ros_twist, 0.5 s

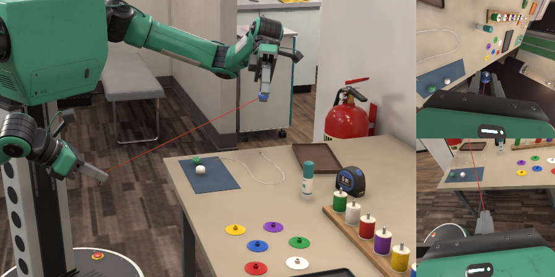R 565 -214 974, 30 73 -61, 93 -38 0, 0. L 700 220 1097, 44 -63 -64, 47 -45 76, 24. Camera 1476 -874 1480, -62 70 -36, 75 66 -1

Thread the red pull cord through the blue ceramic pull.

right_twist: {linear: {x: 0.001, y: 0.006, z: 0.004}, angular: {x: 0.00, y: 0.00, z: 0.00}}
right_gripper: {position: 0.000}
left_twist: {linear: {x: -0.002, y: -0.006, z: -0.001}, angular: {x: 0.00, y: 0.00, z: 0.00}}
left_gripper: {position: 0.000}
